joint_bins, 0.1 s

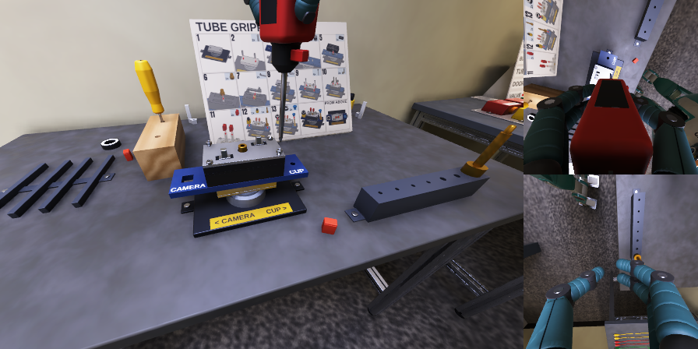R joints 78 96 -47 123 112 -100 36, 331 -330 276, -1 -1 -100, 97 24 -1, 17, tips 0 -18 146, 12 16 146, -12 16 146. L joints 124 37 -94 92 -61 77 -75, 415 -23 258, 2 -1 -100, -87 -50 -1, 35, tips 0 26 144, 12 -26 146, -12 -26 146. Torso joints 484. Base. Head 0 38. Camera 195 0 233, 79 0 -61, 0 -100 0

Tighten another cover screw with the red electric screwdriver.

128 128 128 128 128 128 128 34 128 128 128 128 128 128 128 128 128 128 128 128 128 128 128 128 42 128 128 128 128 128 128 128 128 128 128 128 128 128 128 128
